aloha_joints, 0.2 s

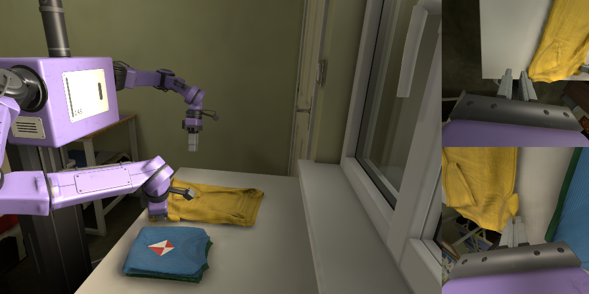R joints 44 52 113 107 -70 -83 -132, 409 -127 787, -17 44 -88, 32 -82 -47, 4. L joints 72 72 96 124 -67 -87 -104, 409 220 884, 0 -24 -97, 0 -97 24, 18. Torso joints 745. Base. Camera 723 -786 1258, -18 93 -33, 98 20 1
[1.265, 1.261, 1.667, 2.163, -1.162, -1.512, -1.822, 0.19, 0.765, 0.912, 1.969, 1.867, -1.228, -1.456, -2.309, 0.04, 0.745, 0.000, 0.000, 0.000]

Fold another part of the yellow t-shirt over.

[1.266, 1.260, 1.667, 2.163, -1.162, -1.512, -1.821, 0.19, 0.790, 0.912, 1.957, 1.900, -1.251, -1.471, -2.232, 0.00, 0.745, 0.000, 0.000, 0.000]
